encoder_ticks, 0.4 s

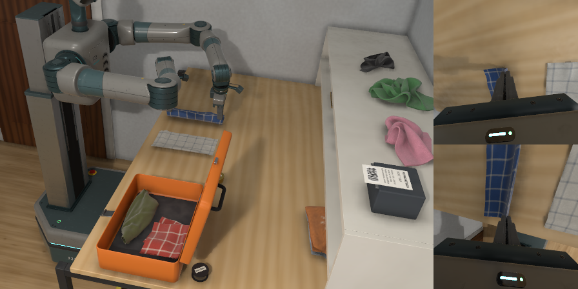R joints 95 14 -98 125 -97 67 -67, 411 86 59, 0 28 -96, -1 -96 -28, 3. L joints 94 14 -99 83 89 -97 69, 651 85 58, 0 28 -96, 1 -96 -28, 3. Torso joints 590. Base. Camera 875 -1581 1068, -11 81 -57, 98 18 6
3124,2207,938,3469,947,2811,1285,3,3122,2206,916,2993,3062,941,2831,3,590,0,0,2048

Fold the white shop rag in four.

3079,2283,925,3515,880,2764,1267,6,3109,2137,884,2938,3049,925,2843,5,591,0,0,2048
